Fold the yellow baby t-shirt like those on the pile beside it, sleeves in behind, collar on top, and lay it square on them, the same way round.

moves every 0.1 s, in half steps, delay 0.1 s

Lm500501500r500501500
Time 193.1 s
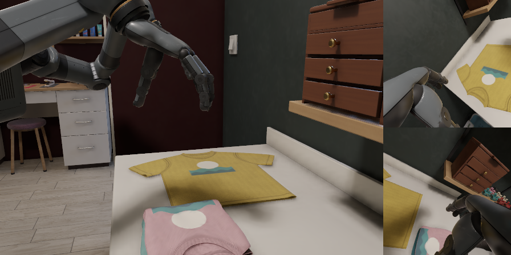C514 R493519378500600500599500485096t517487622i529606624m506607625r482607621e413511320 L486516486500600499401500515096t517513622i529394623m506393625r482393621e410521544

R508502504500498500500t500506502i499494501m500494500r501494500 L508504497500498500500t500495502i499506501m500506500r501506500
R522506511500494500500t500511502i499489501m500488500r501488500 L518508491500494500500t500489502i499511501m500512500r501512500
R531508516500490500500t500512501i499488501m500488500r501488500 L526512487500490500500i499512501m500512500r501512500
R535510518500488500500t500512500i499488500m500488500r501489500 L529516485500490500500t500489500i499512500m500512500r501512500
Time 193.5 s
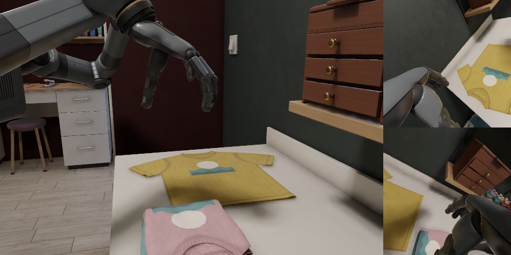C514 R497520380500600500599500489082t517498624i528595625m506596625r483596621e415511322 L489518484500600499401500511082t517503624i528405625m506404625r483404621e412520543

R538512518500488500500t500510500i499488500m500488500r501488500 L529518485500488500500t500490500i499512500m500512500r501512500
R540514522500488500500t500511500i499489500m500488500r501489500 L530520483500488500500t500490500i499511500m500512500r501512500
R543518522502488499500t500512500i499490500m500488500r501488500 L536524481499486498500t500489500i499510500m500511500r501511500
R549522523502486499500t500506500i500498500m500499500r500495500 L541528480499486498500t500490500i500505500m500505500r500505500
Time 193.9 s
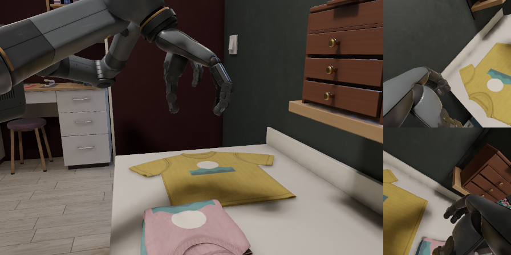C514 R505522384500600500600500497057t517509624i527582625m506583625r484584621e419511326 L495522481499600499400499503059t517493624i527418625m506417625r484417621e416519541

R551528526500484500500t501520497i499490499m500496499r500496500 L542532479502486499500t500501500i500501500m500501500r500503500
R552532527500484500500t500501500i500498500m500497500 L542536479502484499500t500491499i499507499m500504499
R554536526500486497500t500506499i500494499m500495499 L542540479500484500500t500499500i500502500m500502500
R554538526500486497500t499494501i500502500m500499500 L544544478500486500500t500500499m500501500r500501500
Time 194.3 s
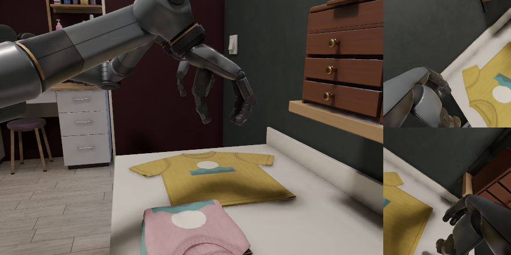C514 R516529389499600500600501509040t517520623i526575625m506578624r485578621e424512333 L505529476500600500400500491045t517485624i526424624m506422624r485422621e423521536

R551544526502486499500 L542548479499488498500t499500500
R550548524502488499500 L542550482499488498500t500499500
R544550523500490500500t500498500 L539550484500490500500
R540548522499492498500 L534550485502492499500m500501500
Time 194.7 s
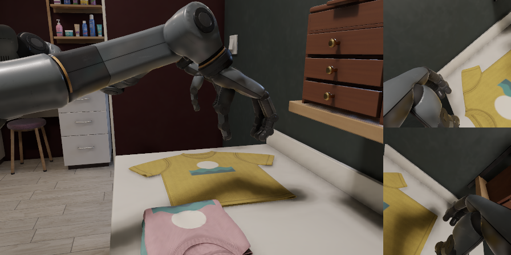C514 R528539395499600500598501519044t517517624i526577624m506578624r485578621e429513342 L514540472500600500402499481045t517484624i526423625m506422624r485422621e429524529

R536548520500496497500 L531550488
R531548516502498499500 L527548489499498498500
R526548513 L522546493499498498500
R522546511 L519546495
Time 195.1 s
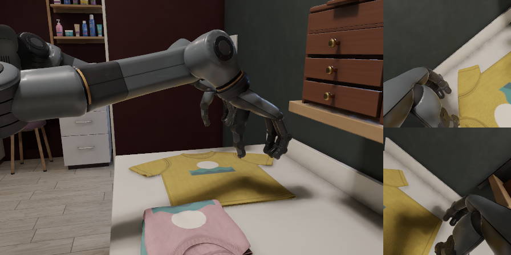C514 R536551399499600500598501522045t517516624i526577624m506578624r485578621e432515353 L521552469500600500402500478045t517484624i526423625m506423624r485422621e431529523

R517542509 L516542495
R516542508 L513540494
R512540506 L510536497
R509536505 L509534498
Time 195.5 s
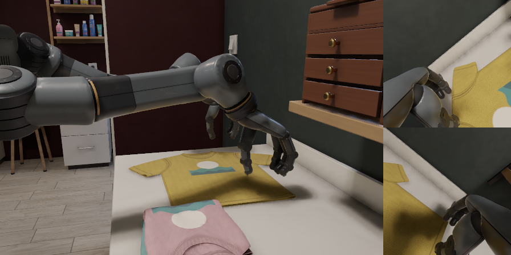C514 R539559401499600500598500522045t517516624i526577624m506578624r485578621e433517358 L525560468500600500402500478044t517484624i526423625m506423624r485422621e432531521

R508534504 L506532498
R507532502 L506528501
R504522502 L504518499
L502508499
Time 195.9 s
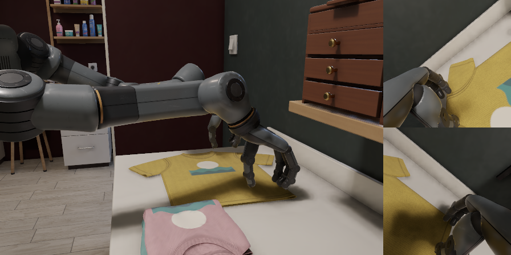C514 R541567402500600500598500522045t517516624i526577624m506578624r485578621e433519363 L526567467500600500402500478044t517484624i526423625m506423624r485422621e431534520

hold
R498500501
hold
R500502500 L500500500
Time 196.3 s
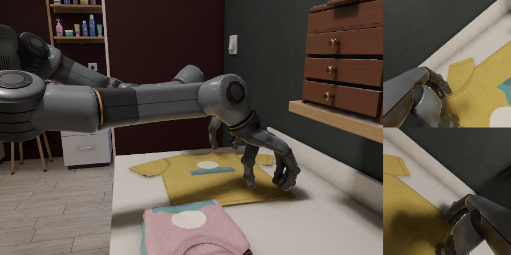C514 R541567402500600500598500522045t517516624i526577624m506578624r485578621e433519363 L526567467500600500402500478044t517484624i526423625m506423624r485422621e431534520

R500504500 L500504500e502494503
R500506500 L500508500
R501510502 L500510500
R501512502 L498512501
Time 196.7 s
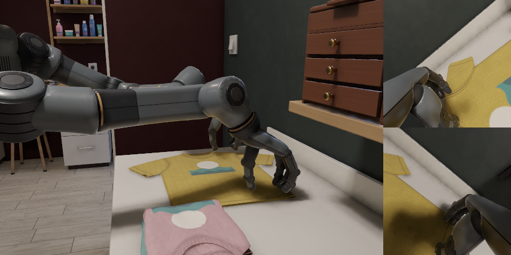C514 R541568402500600500598500522045t517516624i526577624m506578624r485578621e433519364 L526568467500600500402500478044t517484624i526423625m506423624r485422621e431533520

R501512502 L498514501
R501512502 L499514498
R501512502 L499512498
R501510502 L500512500
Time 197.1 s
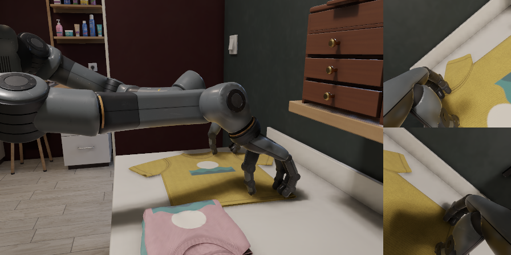C514 R542571402500600500598500522045t517516624i526577624m506578624r485578621e433520365 L526571467500600500402500478044t517484624i526423625m506423624r485422621e431534520

R501508502 L500510500
L500506500
Ri500501500m500500501
Li500499500
Lm500499500
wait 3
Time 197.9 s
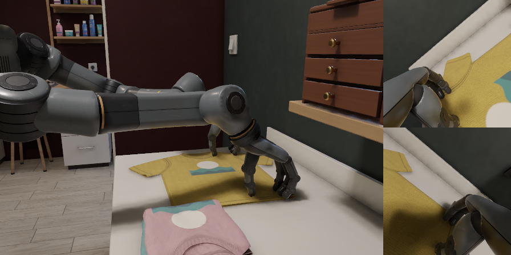C514 R542572402500600500598500522045t517516624i526577625m506577625r485578621e433520366 L526572467501600500402501478045t517484624i526423625m506423624r485422621e430535520

Rt501501500i500501501
R500506500
R500508500 L500508500
R502510499i500501500m500501500 Lm500500501
L501510502
R500512500 Li500499500
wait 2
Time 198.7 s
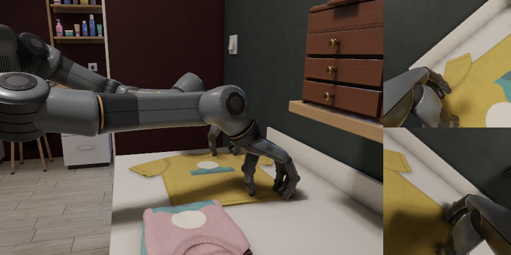C514 R542572402501600500598499522044t517516624i526577625m506577624r485578621e433520367 L526572467501600500402501478045t517484624i526423625m506423625r485422621e430535520

R500508500502500499500t500505500i499494500m500495500r500495500 L500508500500500500500t500495500i500505500m500505500r500505500
R500506500502500496500e497504480 L500506500502500499500
R499506498500500497500i499494500m500495500r500495500 Li500505500m500506500r500505500
Rt500505500i499494500m500495500r500494500 L501506502t500495500i500505500m500506500r500505500
